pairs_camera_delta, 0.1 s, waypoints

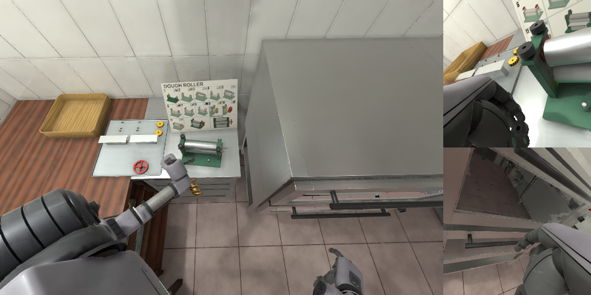R 369 411 600, 0 45 89, 69 -65 33, 62, tips 15 -6 124, 25 99 125, 5 44 74, -11 40 66, -27 37 59. L -245 98 929, 1 45 89, 65 67 -34, 16, tips 15 -31 124, 22 -62 125, 5 -62 125, -12 -42 57, -27 -39 52. Base. Head 43 63. Camera 939, 0 -45 -89

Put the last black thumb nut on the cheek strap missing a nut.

R: rotation rx=+0.1 ry=+0.3 rz=+0.2 grip=+1 thumb thumb_x=+0 thumb_y=+0 thumb_z=+0 index index_x=+0 index_y=+0 index_z=+0 middle middle_x=+0 middle_y=+0 middle_z=+0 ring ring_x=+0 ring_y=+0 ring_z=+0 little little_x=+0 little_y=+1 little_z=+0 | L: position x=+34 y=-46 z=-50 rotation rx=-0.2 ry=-1.9 rz=-3.9 grip=-15 thumb thumb_x=+3 thumb_y=-26 thumb_z=-10 index index_x=-1 index_y=+14 index_z=-5 middle middle_x=+0 middle_y=+14 middle_z=-6 ring ring_x=+0 ring_y=+0 ring_z=+0 little little_x=+0 little_y=-1 little_z=-1 | base forward=+0 left=-1 turn_left=+0.0
